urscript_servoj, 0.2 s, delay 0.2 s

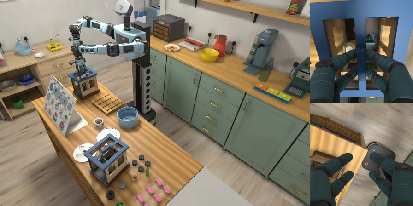R joints 116 68 -104 117 -78 95 22, 415 -279 281, 0 -1 -100, -90 -43 0, 28, tips 18 -22 131, 19 22 131, -19 22 131, -19 -22 131. L joints 99 0 -101 60 -78 85 -29, 526 -38 217, 0 1 -100, 4 -100 -1, 9, tips 19 12 131, 19 -13 132, -19 -12 132, -19 14 131. Torso joints 717. Base. Camera 1090 1440 1100, -54 -55 -63, -73 68 4
servoj([2.0183, 1.1930, -1.8217, 2.0352, -1.3569, 1.6525, 0.3855]) # right
rq_move(191) # right
set_thumb([0.018, -0.022, 0.131]) # right
set_index([0.019, 0.022, 0.131]) # right
set_middle([-0.019, 0.022, 0.131]) # right
set_ring([-0.019, -0.022, 0.131]) # right
servoj([1.7194, -0.0040, -1.7648, 1.0482, -1.3548, 1.4812, -0.5024]) # left
rq_move(234) # left
set_thumb([0.019, 0.012, 0.131]) # left
set_index([0.019, -0.013, 0.132]) # left
set_middle([-0.019, -0.012, 0.132]) # left
set_ring([-0.019, 0.014, 0.131]) # left
set_torso([0.717])
set_base([0.000, 0.000, 0.0000])

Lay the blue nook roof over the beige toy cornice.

set_index([0.019, 0.023, 0.131]) # right
set_ring([-0.019, -0.023, 0.131]) # right
servoj([1.7071, -0.0054, -1.7721, 1.0479, -1.3619, 1.4685, -0.5014]) # left
rq_move(255) # left
set_thumb([0.019, 0.005, 0.128]) # left
set_index([0.019, -0.002, 0.127]) # left
set_middle([-0.019, -0.003, 0.128]) # left
set_ring([-0.019, 0.006, 0.128]) # left
set_base([0.000, 0.000, -0.0002])
